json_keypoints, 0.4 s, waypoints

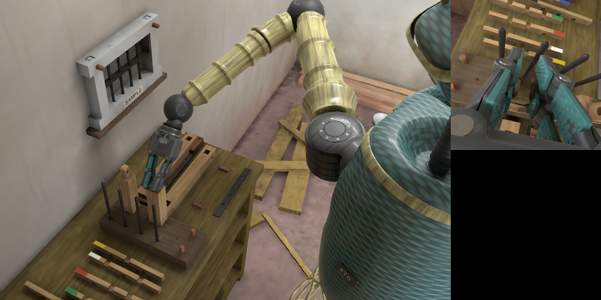R 388 -571 236, 58 38 -72, 54 -84 -1, 18. Base. Camera 692 265 1214, -40 -60 -69, -86 52 4
{"arm": {"points": [318.2, -616.8, 322.5, 377.9, -555.3, 236.4, 398.5, -587.5, 236.2]}, "base": [0.0, 0.0, 0.000]}

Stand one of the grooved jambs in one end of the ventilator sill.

{"arm": {"points": [314.3, -627.2, 370.6, 378.9, -573.6, 284.2, 389.7, -590.5, 284.2]}, "base": [0.0, -0.1, 0.000]}
